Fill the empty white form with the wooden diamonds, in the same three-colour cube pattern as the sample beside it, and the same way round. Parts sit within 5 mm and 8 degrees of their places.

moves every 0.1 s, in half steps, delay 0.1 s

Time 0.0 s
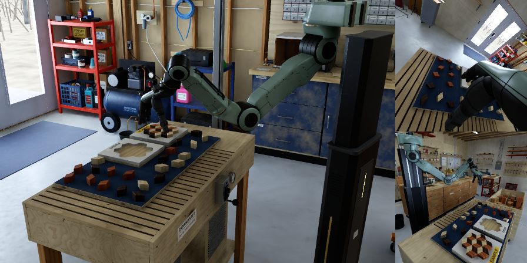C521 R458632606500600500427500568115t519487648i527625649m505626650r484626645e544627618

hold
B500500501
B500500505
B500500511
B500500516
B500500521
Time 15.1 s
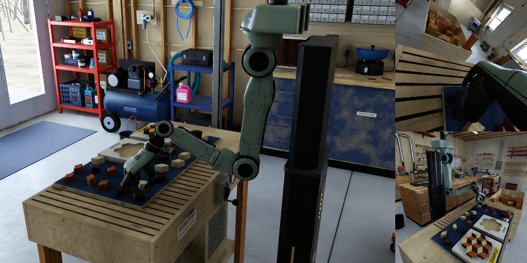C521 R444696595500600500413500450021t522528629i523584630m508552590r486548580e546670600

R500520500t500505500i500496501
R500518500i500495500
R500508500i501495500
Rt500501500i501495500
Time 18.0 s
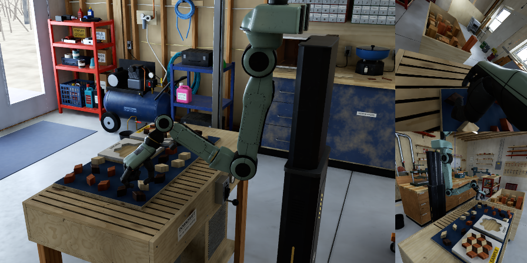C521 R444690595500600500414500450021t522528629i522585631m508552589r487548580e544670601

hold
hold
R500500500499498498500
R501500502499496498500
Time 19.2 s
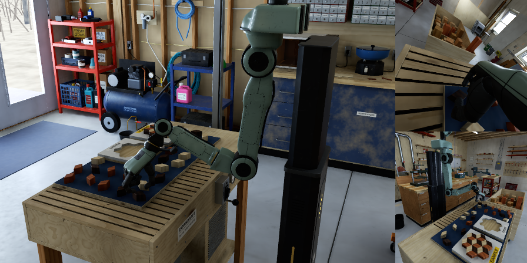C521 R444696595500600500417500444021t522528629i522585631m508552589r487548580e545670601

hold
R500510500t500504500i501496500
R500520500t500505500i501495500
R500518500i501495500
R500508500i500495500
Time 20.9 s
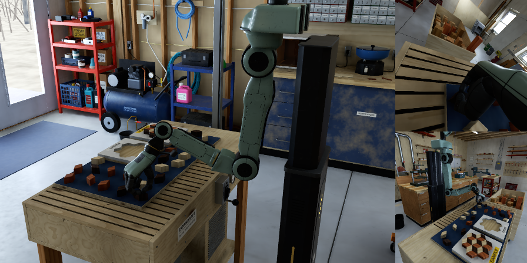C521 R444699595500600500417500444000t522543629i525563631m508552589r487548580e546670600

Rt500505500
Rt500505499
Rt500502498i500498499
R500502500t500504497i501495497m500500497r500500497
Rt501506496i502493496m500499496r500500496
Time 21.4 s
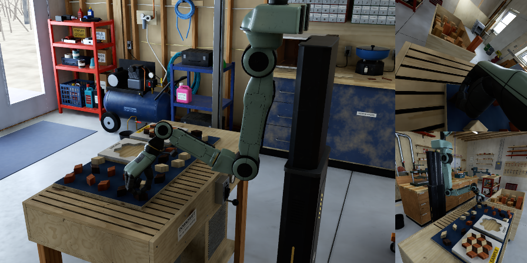C521 R444699595500600500417500444000t522547629i525563631m508552589r487548580e546670600

Rm500500497
R500498500t501502498i500498498r500500499
R500492500t500492500i498510500m500500502r500500502
R500482500t500483502i497520501m500500503r500500503
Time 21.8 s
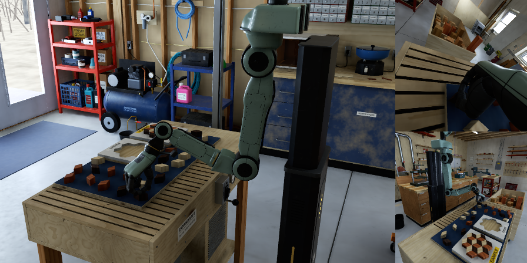C521 R444699595500600500417500444000t522547628i526562630m508552586r487548576e546670600

R500472500t500482501i497521501r500500503
R500466500m500500502
R500464500
R500472500500500500500
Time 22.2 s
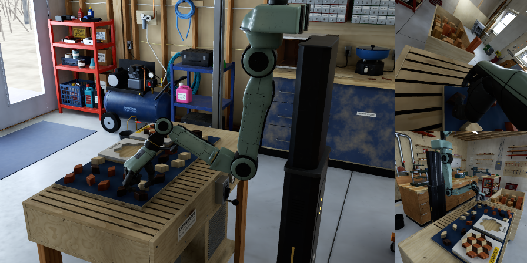C521 R444694595500600500417500444019t522530629i523583631m508552589r487548579e544670601

R500484500
R500494500
R500498500
hold
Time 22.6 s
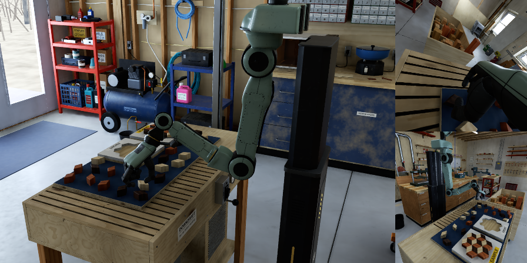C521 R444690595500600500417500444021t522528629i522584631m508552589r487548580e543670601

hold
R501498502500498500500
R502498503500494500500
R505506504500486500500
R508516505500482500500
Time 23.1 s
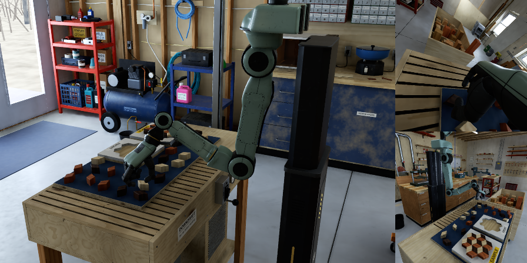C521 R445690596500600500419500441021t522528629i522584631m508552589r487548580e542670601

R506526506500484500500
R503530505500490500500
R501522502
R500512500
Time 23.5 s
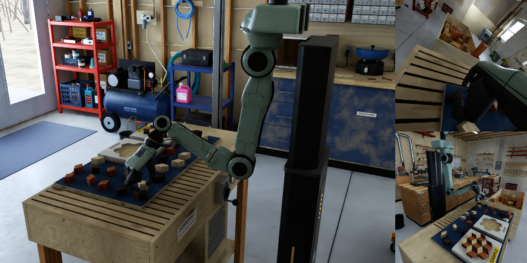C521 R446695597500600500425500433021t522528629i522584631m508552589r487548580e543670602

hold
hold
hold
R502512499500498500500t500504500i501496500
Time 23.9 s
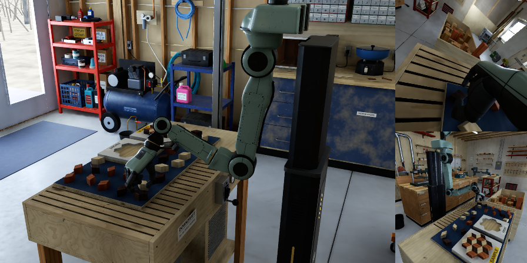C521 R446696597500600500425500433021t522528629i522584631m508552589r487548580e543670601

R502522499500496500500t500505500i501495500
R500518500i501495500
R500508500i501495500
Rt500501500i500495500
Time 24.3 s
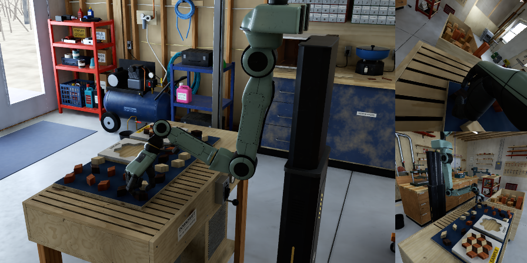C521 R446700597500600500427500432013t523533629i524579631m508552589r487548580e544670601

Rt500501500i499500500
Rt500503500
Rt500504500i500502500
Rt500504500
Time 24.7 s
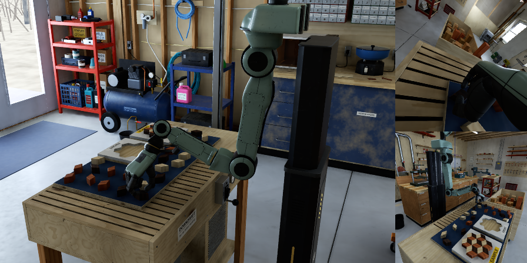C521 R446700597500600500427500432010t523536629i523578631m508552589r487548580e544670601

Rt500503500
Rt500503500
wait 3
Rt500501500
hold
hold
Rt500502500
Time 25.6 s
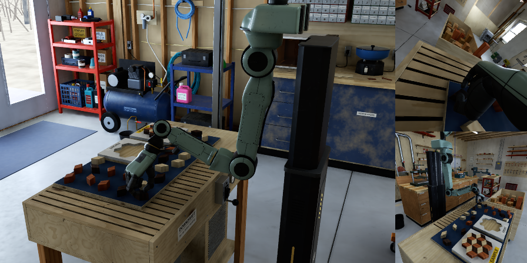C521 R446700597500600500426500432005t523541629i523578631m508552589r487548580e544670601

Rt500495500i500499500
R500498500t499490500i499503500
R500492500t499487500i499506500
R500480500t500491501
R500470500t500496500
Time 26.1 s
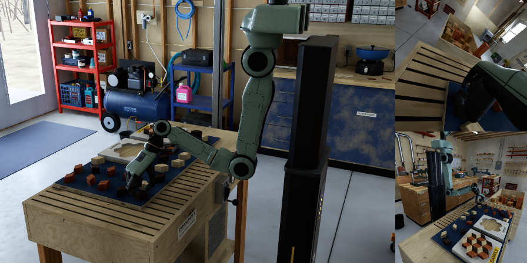C521 R446697597500600500426500432019t522529629i523583631m508552589r487548580e543670601

R500466500
R500464500
R500474500
R500486500
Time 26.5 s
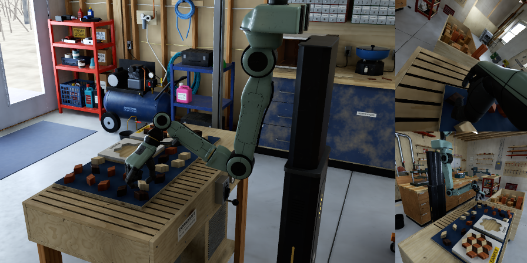C521 R446690597499600500426500432021t522528629i522584631m508552589r487548580e541670602

R500494500
hold
hold
R501498502
R501498502500498500500
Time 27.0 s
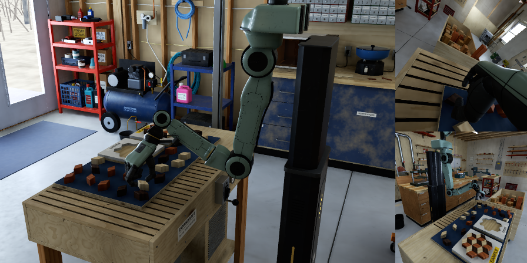C521 R446689597500600500426500432021t522528629i522584631m508552589r487548580e540670602

R501506502500496500500
R502516503500496500500
R502526503
R503530501500498500500
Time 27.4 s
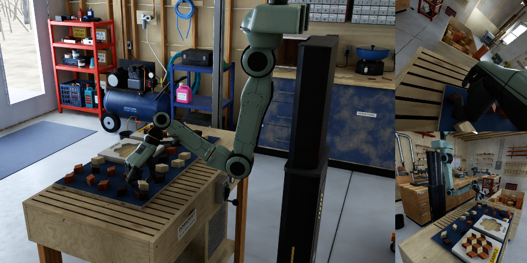C521 R446693597500600500428500430021t522528629i522584631m508552589r487548580e541670602

R503522501
R500512500
hold
hold
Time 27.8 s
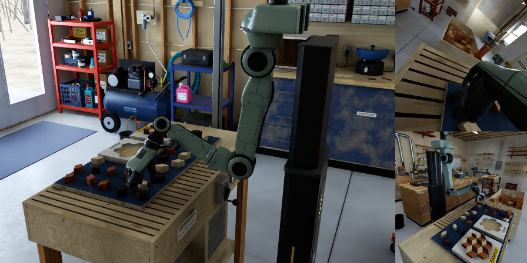C521 R447696597500600500429500430021t522528629i522584631m508552589r487548580e542670602

hold
R500512500t500504500i500496500
R498524501t500505500i501495500
R498520501i501495500
R500508500i501495500
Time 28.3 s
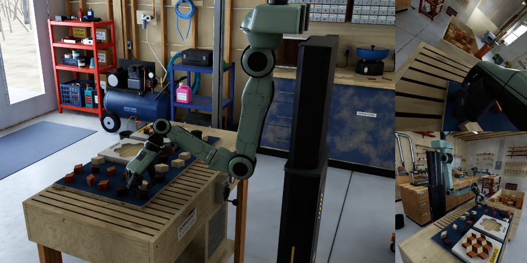C521 R446699597500600500429500430015t522532629i523580631m508552589r487548580e543670602

Rt500502500i500495500
Ri499500500
Rt500503500i500502500
Rt500503500
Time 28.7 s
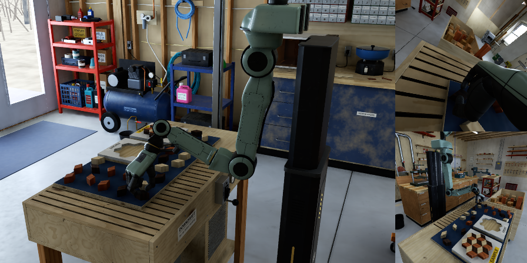C521 R446700597500600500429500430011t522534629i523577631m508552589r487548580e543670602

Rt500500499i500498499
Rt500501498i500495498m500500498r500500498
Rt501501498i501494498m500500496r500500496
R500496500t501503499
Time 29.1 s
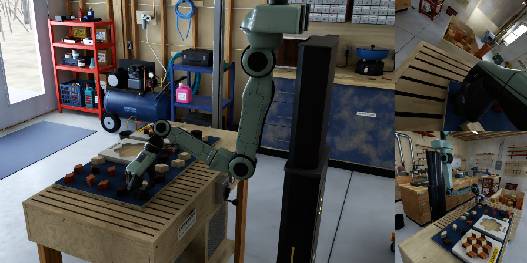C521 R446700597500600500429500430008t522536628i524575629m508552588r487548578e543670602

R500478500t500500501i500500501m500500502r500500502
R499458503t500503502i500498502
R494446513500502500500t499503501i500497502
R485444533500506500500t499504500i500496500
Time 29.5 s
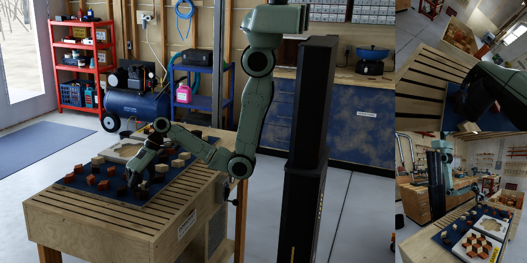C521 R446693598499600500429500430005t523538629i524572631m508552589r487548579e540670603

R471462570499514498500t500504500i501495500
R460482604499520498500t500504500i501495500
R452496621499522498500i500495500
R450500627501524497500t500504500i500495500
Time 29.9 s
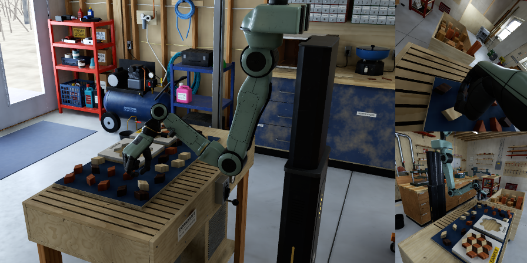C521 R439686615500600499421500439000t522543629i525566631m508552589r486548579e529667610

R450500629502526499500t500504500
R449500628503526501500t500504500
R450500627503526501500t500505500
R450500629500526500500t500502498i500497498
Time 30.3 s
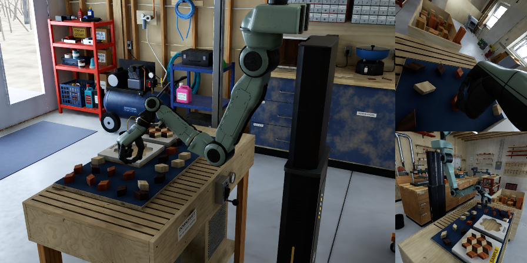C521 R428686644501600499411500455000t522547629i525563631m508552589r486548580e518661622

R448500630500526500500i501497498m500500497r500500498
R450500629503526501500t501502498m500500496r500500496
R450500627503526501500
R451500624503526501500m500500497r500500497
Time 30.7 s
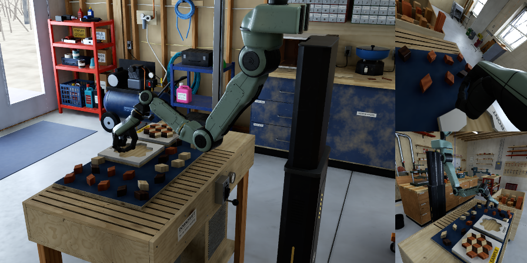C521 R416686673502600497404501474000t522547628i526562631m508552586r486548577e506651637

R454502615503524501500t500502499m500501497r500501497
R460504597503520501500
R472504568503514501500
R484504539504508502500
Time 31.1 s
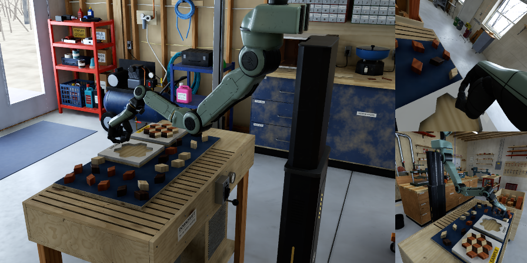C521 R407687696503600497401502490000t522547628i526562631m508553583r486549573e498638649

R493504514
R497502502t500501499
hold
Ri500499499
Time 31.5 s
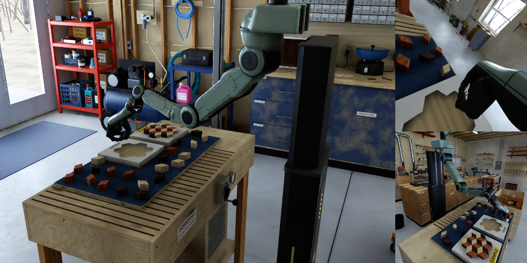C521 R405687699502600498400501492000t522547628i526562630m508553583r486549573e497637650

hold
hold
Rm500500499
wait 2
R506500487500498500500
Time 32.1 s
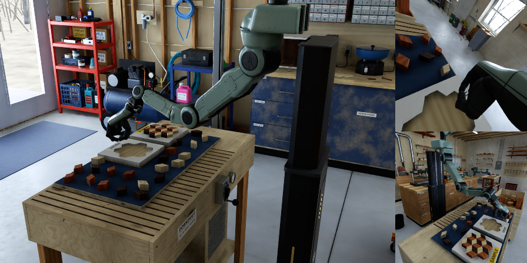C521 R405687699501600498400501492000t522547628i525563630m508553582r486549573e498637650

R514500470500494500500t500496501i499505501m500500502r500500502
R524502437500488500500t500487501i498516501r500499505
R536502408500482500500t500484500i497521500m499502504r500499506
R545504388500478500500t500484501m499500503
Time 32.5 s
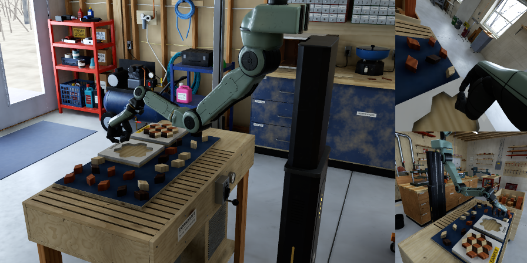C521 R409687689501600499401501485005t522539629i524573631m508553584r487549577e503646642

R549502376500476500500t500491501m500499505
R551502372499474498500t500497500
R550504371499472498500
R550504371497472499500t500500499m500500501
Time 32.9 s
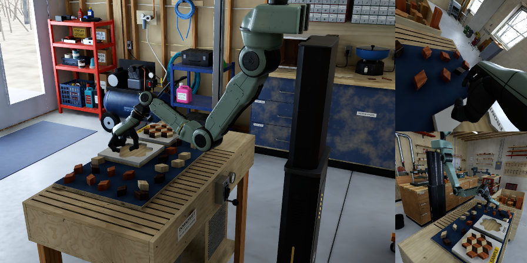C521 R421687662500600500406500467021t522528629i522585630m508552589r487548579e514659627

R550504371497474499500
R550504371499474498500
R551504372499474498500
R551502372497474499500
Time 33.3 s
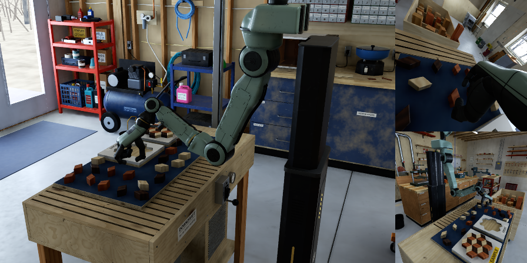C521 R432688634500600501414500449021t522528628i522585630m508552590r486548579e526666613

R550504373497474499500
R545510381497476499500
R540518396499478498500
R531528423499484498500
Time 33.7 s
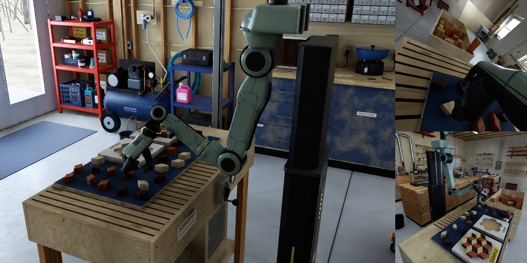C521 R443690607500600501425500434021t522528628i522585630m508553590r486548579e537669604

R519532452497490499500
R509526477
R502516492
hold
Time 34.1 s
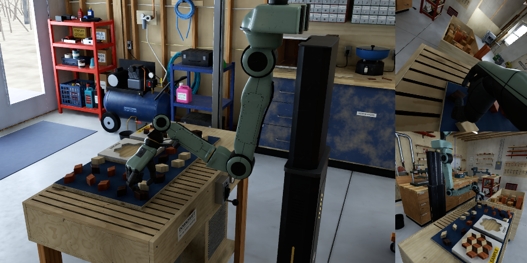C521 R447695598500600500429500429021t522528628i522585630m508553590r486548579e542670602

R500502500500498500500
hold
hold
R501512502t500501500i500499500
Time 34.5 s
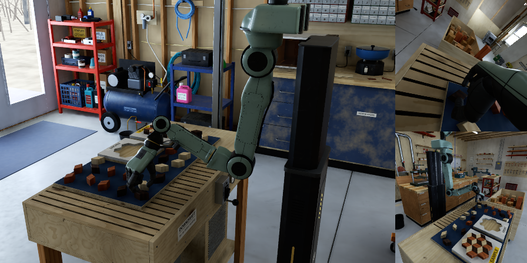C521 R447696597500600500430500429021t522528628i522585630m508553590r486548579e542670602

R501522502500498500500t500504500i500495500
R500518500t500505500
R500508500i501495500
Ri501495500
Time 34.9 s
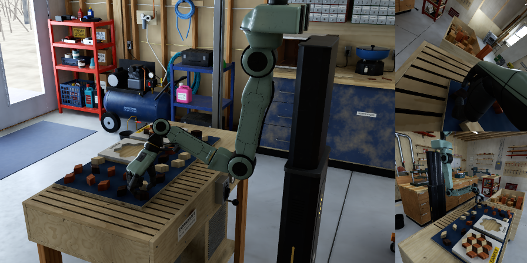C521 R447699598500600500431500428015t522532629i523580631m508553590r486548579e543670602

Rt500501500i500498500
Rt500502500i500501500
Rt500503500
Rt500504500
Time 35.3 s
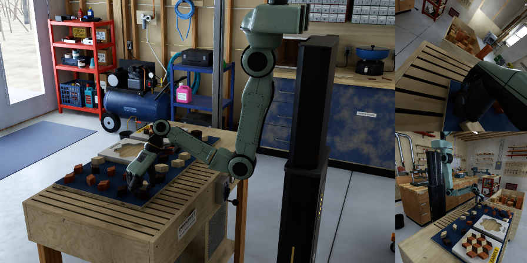C521 R447700598500600500431500428012t522534629i523578631m508553590r486548579e543670602

Rt500504500
Rt500503500
Rt500502500
hold
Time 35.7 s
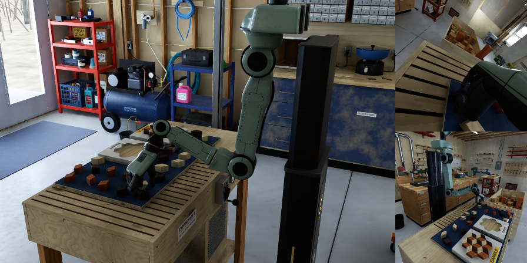C521 R447700598500600500431500428008t522539629i523579631m508553590r486548579e543670602

Rt500501500
Rt500501500
Rt500501500
Rt500501500
Rt500501500
Rt500501500
hold
Rt500501500
R500498500t500491500i500502500
R500494500t500488500i499505500
R500486500t500489501
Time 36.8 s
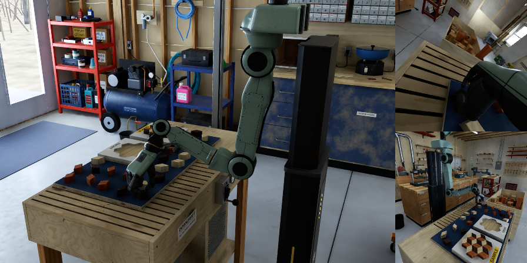C521 R447699598500600500431500428014t522534629i523581631m508553590r486548579e543670602

R500474500t500494500
R500466500
R500464500
R500468500
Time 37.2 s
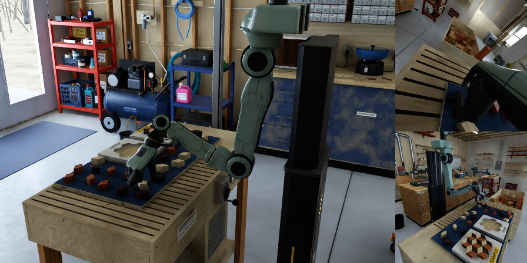C521 R447692598500600500431500428021t522528629i522584631m508553590r487548579e540670602

R500480500
R500490500
hold
hold
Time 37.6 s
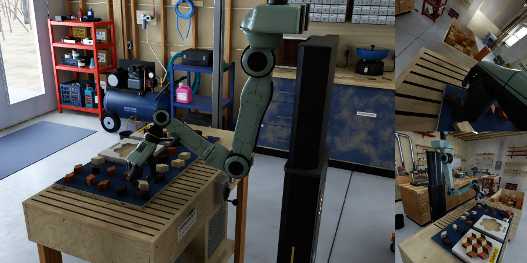C521 R447689598500600500431500428021t522528629i522584631m508553590r487548579e539669603

R498502501500498500500
R498504501
R498510501498498501500
R498518501498496501500
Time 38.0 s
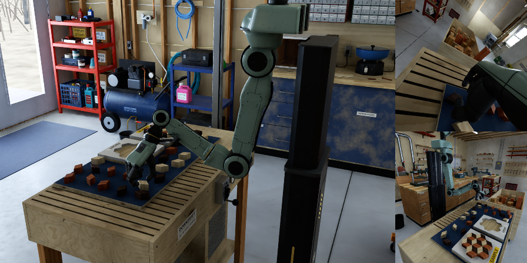C521 R447690598500600500432500427021t522528629i522584631m508553590r486548579e539669603

R501528502
R501532502
R500522500
R500512500
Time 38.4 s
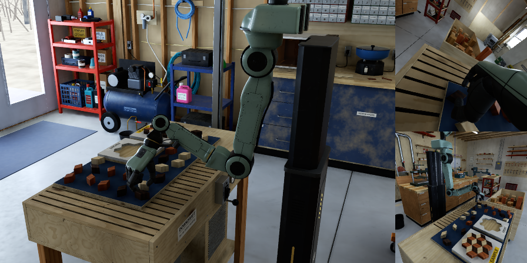C521 R447696598500600500433499426021t522528629i522584631m508553590r486548579e541670602

hold
hold
hold
R500510500502498499500t500504500i501496500
R500520500t500505500i501495500
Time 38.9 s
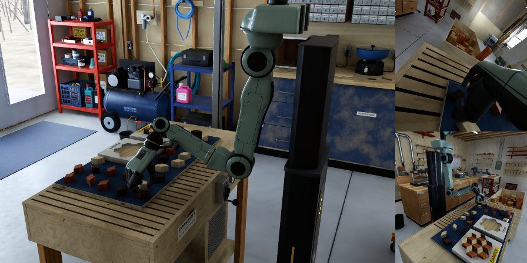C521 R447697598500600500433500426021t522528629i522584631m508553590r487548579e541670602

R500516500i501495500
R500508500t500503500i500495500
R500502500i500495500
Rt500502500i499500500
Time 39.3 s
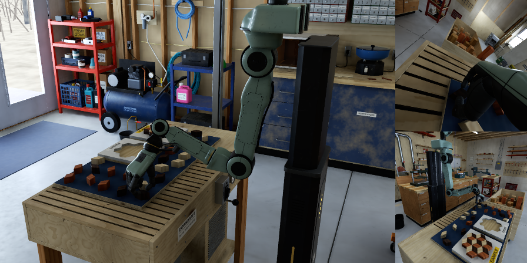C521 R447700598500600500433500426013t522533629i523578631m508552590r486548579e542670602

Rt500499499i500499499
Rt500501498i501496498m500500498r500500498
Rm500500496r500500497
Rt500503499r500500496
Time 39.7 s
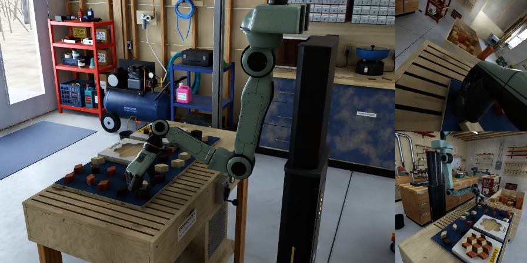C521 R447700598500600500433500426013t522533628i524577630m508553588r487548578e542670602

R500498500m500500496r500500496
R500482500m500500496r500501497
R499462503t500503499i500496499r500501497
R494446513500502500500t500503500i500496500m500500497
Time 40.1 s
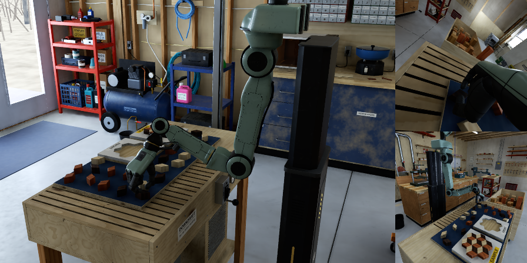C521 R447696598500600500433500426008t522536627i524573629m508553583r486549573e540670603

R488444526500506500500t500500501i500501501m500500507r500499506
R491466523t500502502i500499502r500499507
R496490509499502498500t500504501i500497501
hold
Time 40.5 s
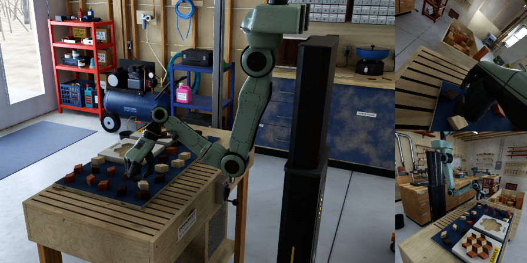C521 R445688602500600500431500428004t522538629i524571631m508552589r487548579e536669604

Rt500505500i501495500
Rt500504500i501495500
Rt500504500i501495500
Rt500504500i500496500
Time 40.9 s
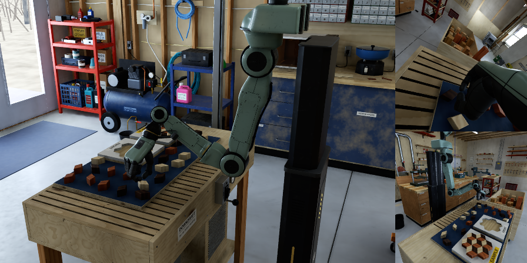C521 R445688602500600500431500428000t523543629i525566631m508553589r487549579e536669605

Rt500498500i499506500
R502500496t500494500i499510500
R505506492500498500500t500490500i499513500
R509518487t500489501i499512500
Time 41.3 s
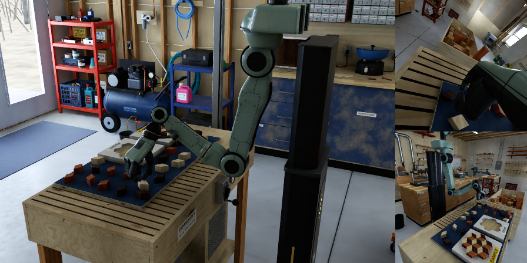C521 R445689601500600500431500427005t522539629i524573631m508553590r487549579e536669604

R509528485500496500500t500488501i498511500
R507534486t500492501
R505532492t500496499
R501522497
